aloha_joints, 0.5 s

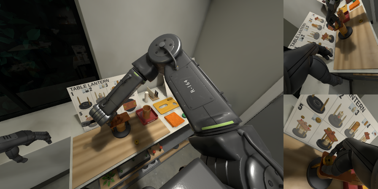R joints 118 12 -130 115 66 -66 124, 485 -36 139, 0 -1 -100, 97 -26 0, 17, tips 14 18 105, 13 59 105, 5 37 53, -9 36 47, -18 35 43. L joints 119 75 -121 121 108 -49 -20, 440 235 206, 0 -1 -100, -52 85 0, 60, tips 13 -3 105, 20 -76 105, 5 -76 105, -9 -34 55, -18 -33 50. Torso joints 771. Base. Camera 128 -39 591, 67 -37 -64, -49 -87 0
[2.084, 1.315, -2.106, 2.106, 1.877, -0.857, -0.354, 0.75, 0.013, -0.003, 0.105, 0.020, -0.076, 0.105, 0.005, -0.076, 0.105, -0.009, -0.034, 0.055, -0.018, -0.033, 0.050, 2.051, 0.210, -2.262, 2.004, 1.144, -1.155, 2.168, 0.22, 0.014, 0.018, 0.105, 0.013, 0.059, 0.105, 0.005, 0.037, 0.053, -0.009, 0.036, 0.047, -0.018, 0.035, 0.043, 0.771, 0.000, 0.000, 0.000]

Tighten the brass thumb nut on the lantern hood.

[2.084, 1.316, -2.106, 2.105, 1.878, -0.859, -0.357, 0.75, 0.013, -0.003, 0.105, 0.020, -0.076, 0.105, 0.005, -0.076, 0.105, -0.009, -0.034, 0.054, -0.018, -0.033, 0.050, 1.988, 0.544, -2.261, 2.002, 1.135, -0.496, 0.918, 0.22, 0.013, 0.018, 0.105, 0.013, 0.060, 0.105, 0.005, 0.036, 0.061, -0.009, 0.034, 0.055, -0.017, 0.032, 0.048, 0.771, 0.000, 0.000, 0.000]
